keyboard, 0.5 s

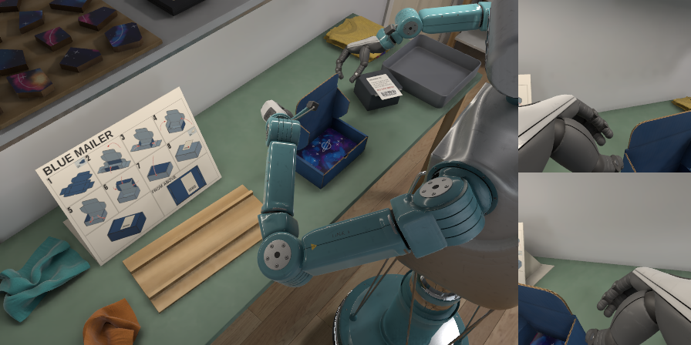R 267 872 1092, -39 70 -60, -70 19 68, 29, tips 15 25 124, 21 69 125, 5 69 125. L 84 842 881, 48 71 52, 71 4 -71, 26, tips 15 -26 125, 21 -67 125, 4 -67 125. Base. Camera 1856, 1 77 63, 100 -1 0

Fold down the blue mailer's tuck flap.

R> a7 r27 w2 k2 q1 l12 L> d28 r43 w36 k4 j5 x1
